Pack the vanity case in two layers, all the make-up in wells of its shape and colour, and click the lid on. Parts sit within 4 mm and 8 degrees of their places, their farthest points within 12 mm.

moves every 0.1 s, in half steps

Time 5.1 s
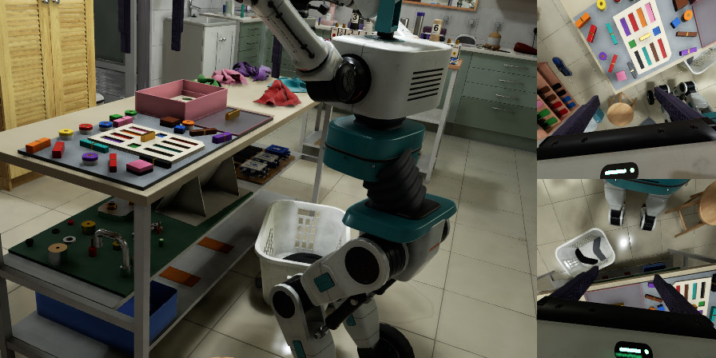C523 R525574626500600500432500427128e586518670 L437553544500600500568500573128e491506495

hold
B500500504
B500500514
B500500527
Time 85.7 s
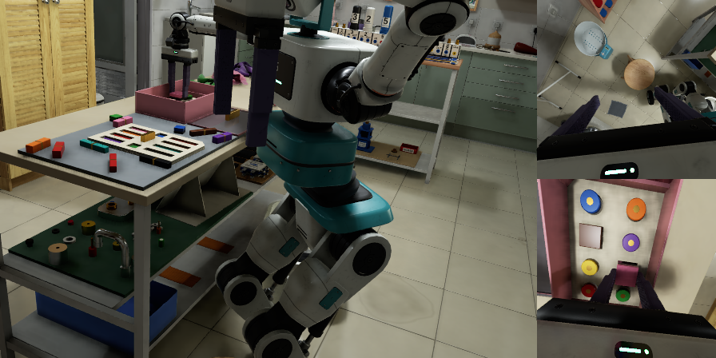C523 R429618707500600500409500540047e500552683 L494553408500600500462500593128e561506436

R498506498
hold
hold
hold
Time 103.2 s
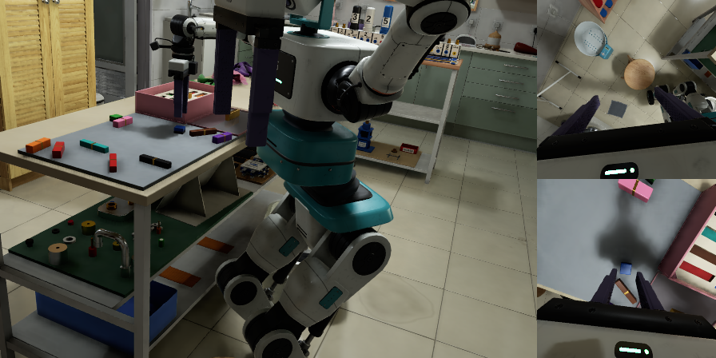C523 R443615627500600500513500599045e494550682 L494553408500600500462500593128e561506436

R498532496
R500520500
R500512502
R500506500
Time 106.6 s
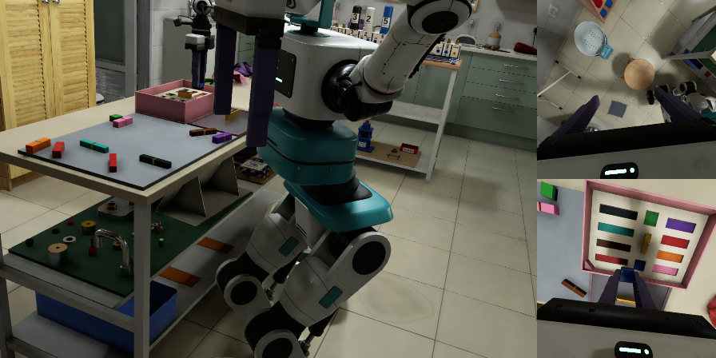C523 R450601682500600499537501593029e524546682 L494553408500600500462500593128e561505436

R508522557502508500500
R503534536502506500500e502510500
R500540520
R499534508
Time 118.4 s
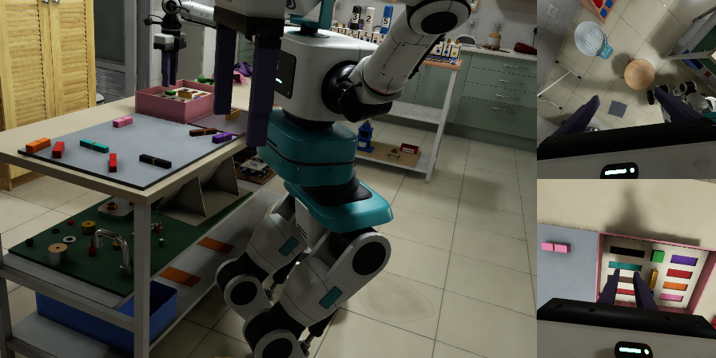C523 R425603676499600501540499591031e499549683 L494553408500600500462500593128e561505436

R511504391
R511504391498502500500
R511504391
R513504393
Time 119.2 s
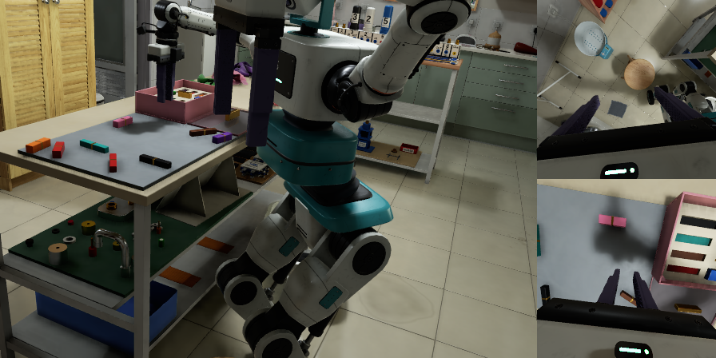C523 R430605628499600501541499591031e485552680 L494553408500600500462500593128e561505436

R511502392
R513502393
R513504393498502500500e415520453
R511504392e414516441
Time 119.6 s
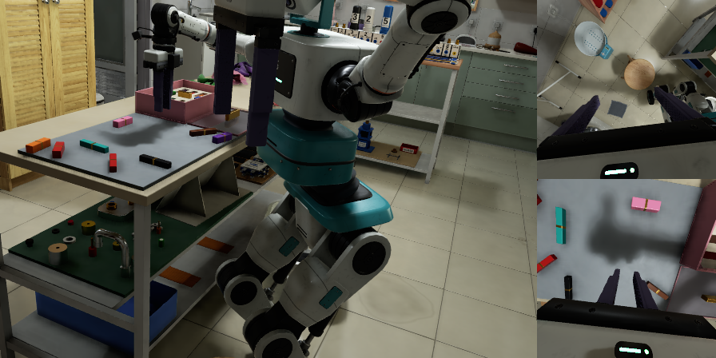C523 R433605605500600500542500591031e467557671 L494552408500600500462500593128e561505436

R511504392e415514431
R513504393
R513502393
R513504393e433496414
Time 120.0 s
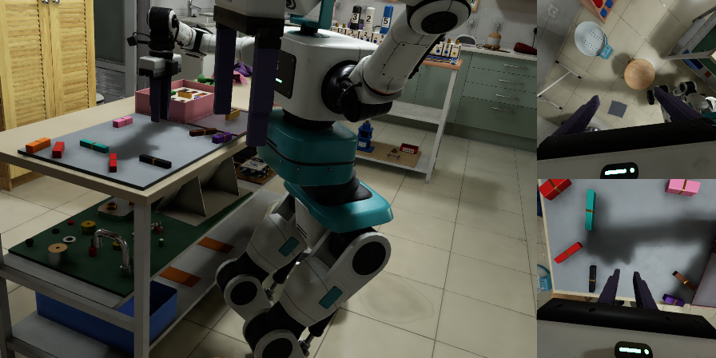C523 R435606581500600500542500591031e449561654 L494553408500600500462500593128e561505436

R510504394e443478415
R510506402e453474416
R509512412e464488423
R508522430
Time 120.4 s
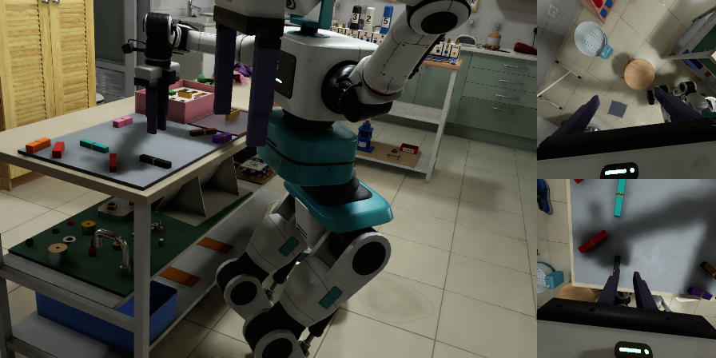C523 R437608561500600500542500591031e438556636 L494552408500600500462500593128e561505436

R506534448
R505542466
R504542480
R500534494
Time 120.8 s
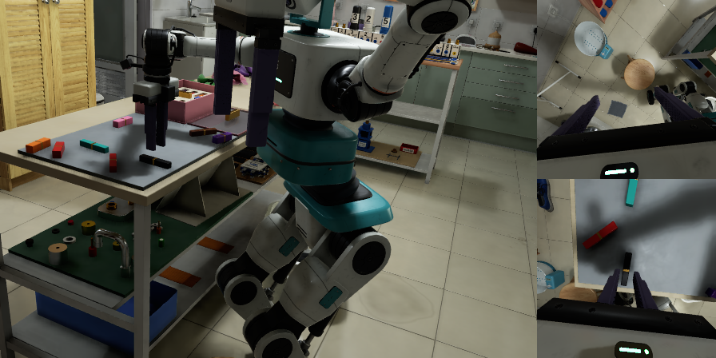C523 R438617554500600500542500591031e435560628 L494553408500600500462500593128e561505436

R498522500500502500500
R500512500
R500506500
hold
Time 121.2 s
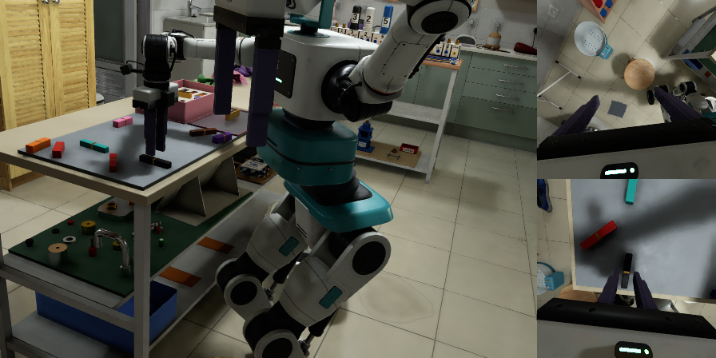C523 R438619554500600500543500590031e435562628 L494553408500600500462500593128e561505436

hold
hold
R500516500
R500530500
R500530500
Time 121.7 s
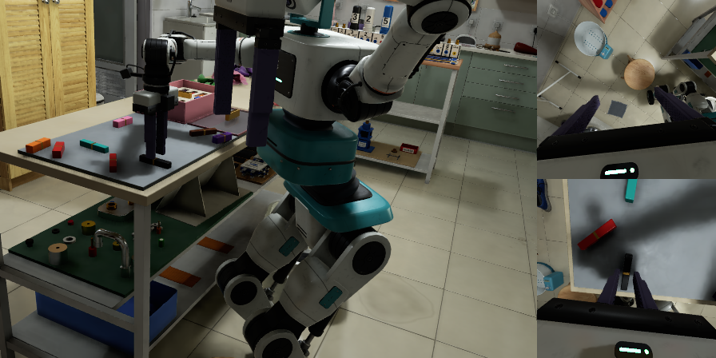C523 R438623554500600500543500590031e436564629 L494553408500600500462500593128e561505436

R498520500
R500512500
R500504500
hold
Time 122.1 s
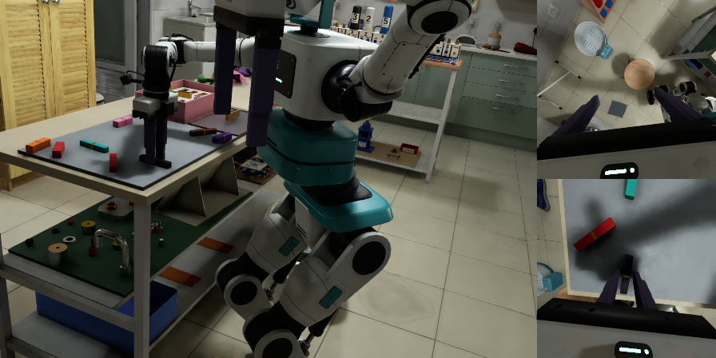C523 R438626554500600500543500590031e436565629 L494553408500600500462500593128e561505436

R500498500500498500482
hold
R500500500
hold
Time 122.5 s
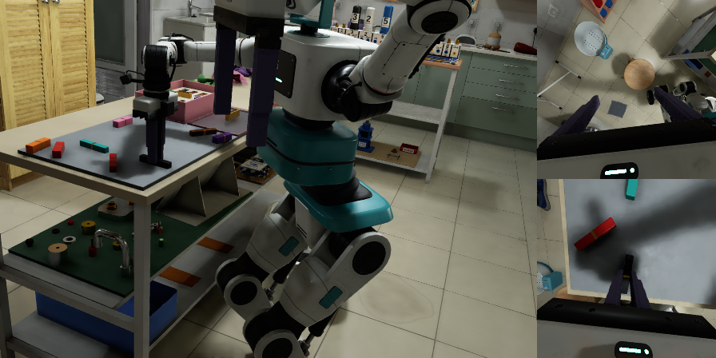C523 R438625554500600500542500591017e436565629 L494553408500600500462500593128e561505436

hold
hold
R500478500500500500496
R500454502
R497434510500496500500
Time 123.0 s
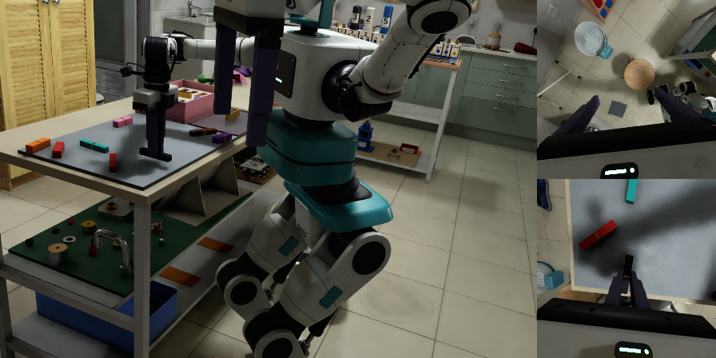C523 R438619555500600500542500591016e435563629 L494553408500600500462500593128e561505436

R494428526500492500500
R490436545500484500500
R489454563500478500500
R485472583500470500500
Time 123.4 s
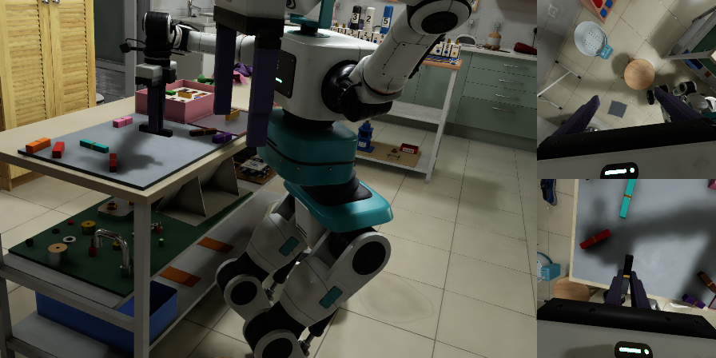C523 R436606566500600499529501596016e438557637 L494553408500600500462500593128e561505436

R482486599502466500500
R480494603502464500500
R480496603502462500500
R480496605500462498500
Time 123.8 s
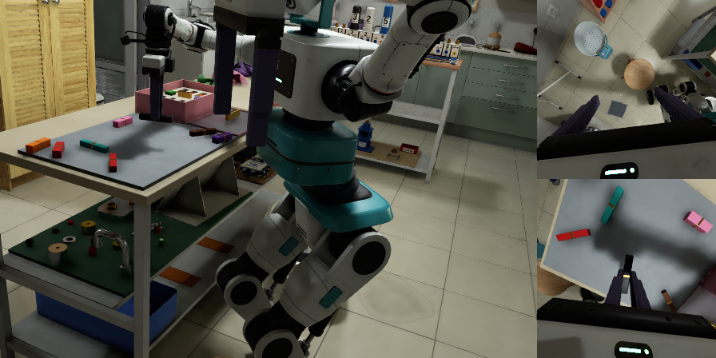C523 R432605588500600500501500600016e450557656 L494553408500600500462500593128e561505436

R482496605500462498500
R480494603502462500500
R480494603502464502500
R480494605502464500500
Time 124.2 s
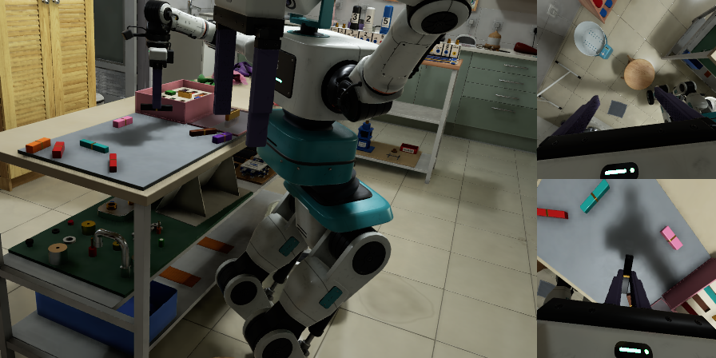C523 R427604611500600499474501597016e466556671 L494553408500600500462500593128e561505436

R480496605502462500500
R480496603502462500500
R480494603500462500500
R480494605500462500500
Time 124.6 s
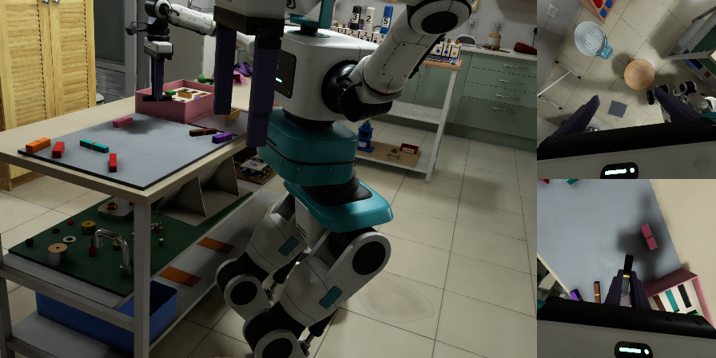C523 R423603634501600499448501585016e479554678 L494553408500600500462500593128e561505436

R480494603502462502500e539500517
R480494603502462502500e529504512
R480494603502462500500
R480496603502462500500
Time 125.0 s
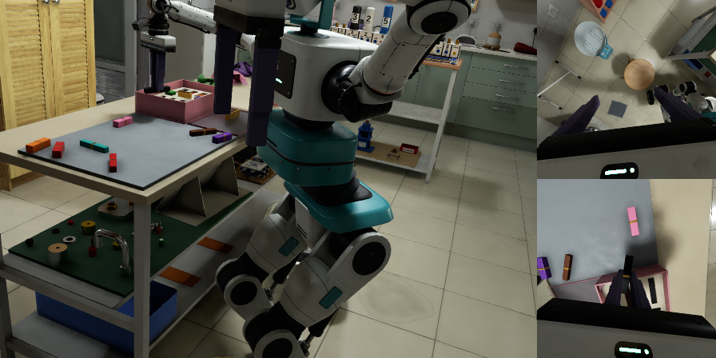C523 R418601657500600499426501567016e486554681 L494552408500600500462500593128e561505436

R480496603502462500500
R482498595502466500500
R484502581502470502500
R487512563502476502500
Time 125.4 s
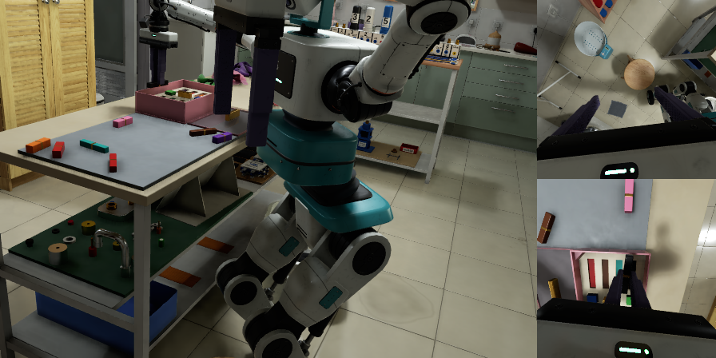C523 R415601677500600499412500548016e488553681 L494553408500600500462500593128e561506436

R490524547502482500500
R494534530502488500500
R495538516500492500500
R497532508
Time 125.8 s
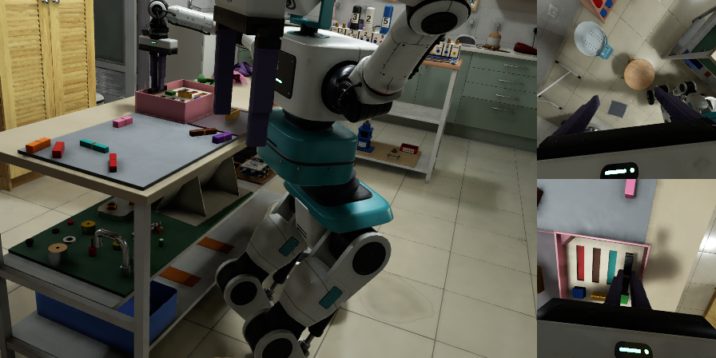C523 R414609683501600500408501540016e488553681 L494553408500600500462500593128e561506436

R500522502
R500512500
R500506500
hold
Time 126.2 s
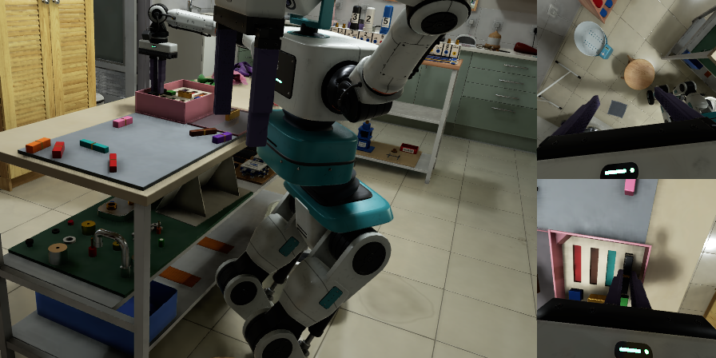C523 R414611683500600500408500540016e488553681 L494553408500600500462500593128e561506436

hold
hold
R500506500
R500514500
R500516500
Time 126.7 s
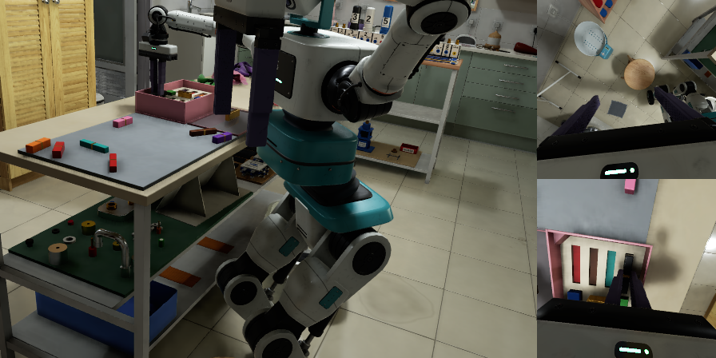C523 R414613683500600500408500540016e488553681 L494553408500600500462500593128e561506436

R500514500
R500512500
R500510500500500500510
R500506500500500500507
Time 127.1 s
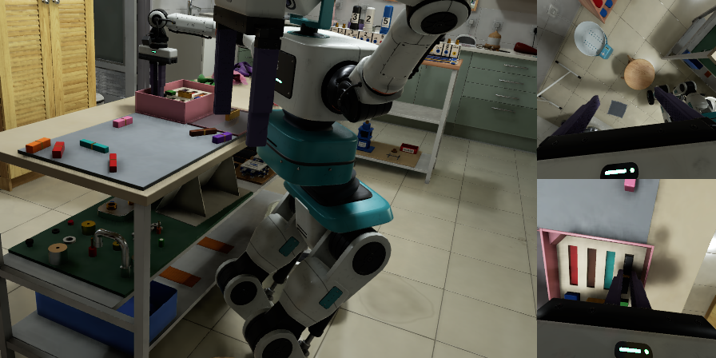C523 R414616683500600500408500540017e488553681 L494553408500600500462500593128e561506436

hold
hold
hold
hold
R500476500
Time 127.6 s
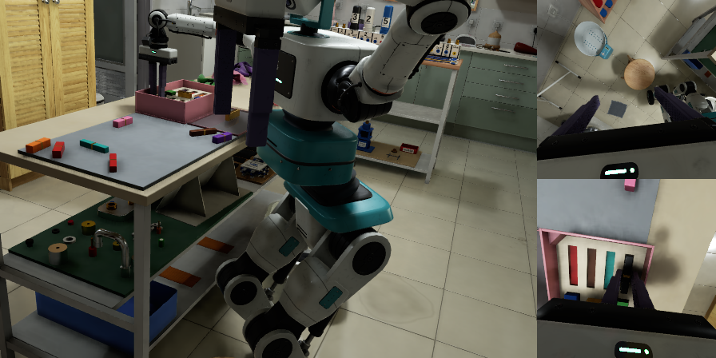C523 R414615683501600500408501540023e488553681 L494553408500600500462500593128e561506436

R498454496
R493446483
R490450469500500500512
R482468446
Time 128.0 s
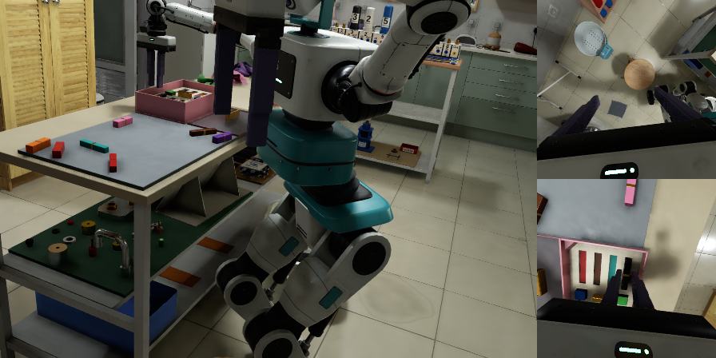C523 R412604678500600500409500540023e486553680 L494553408500600500462500593128e561506436

R476486426
R469498409
R468504401
R466506397500500500500
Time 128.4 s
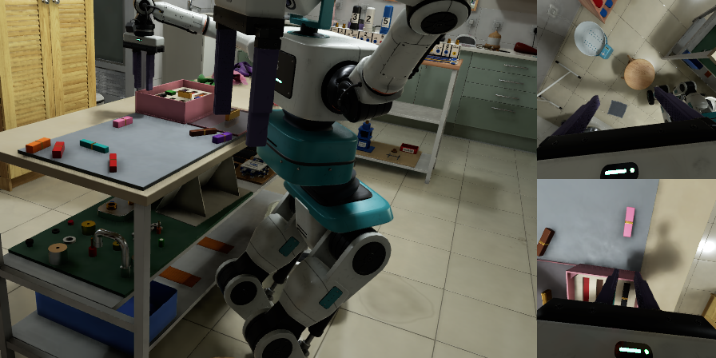C523 R405604658500600500408500540035e477555677 L494553408500600500462500593128e561505436

R466508399
R469512405e446506472
R473516414e452502472
R477524430e464506477
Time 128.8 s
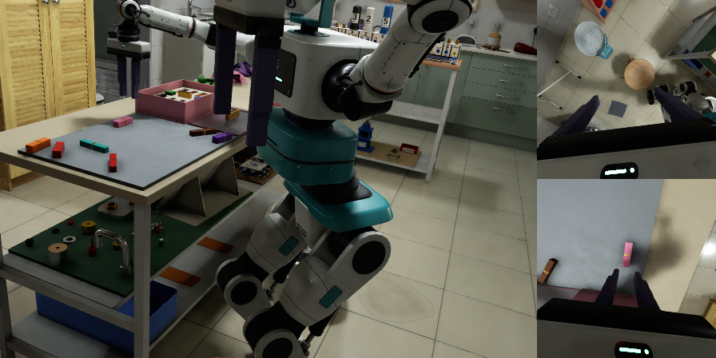C523 R399607638500600500408500540035e465556670 L494553408500600500462500593128e561505436

R482534448e473506484
R488542469
R493542483
R499536492
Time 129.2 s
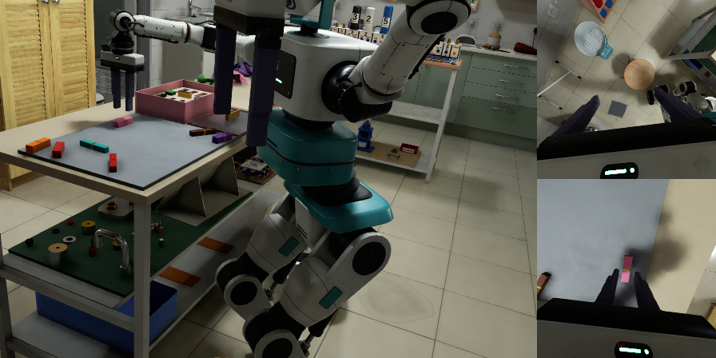C523 R397616631500600500408500540035e462558668 L494552408500600500462500593128e561506436

R500524498
R500514500
R500506500
hold
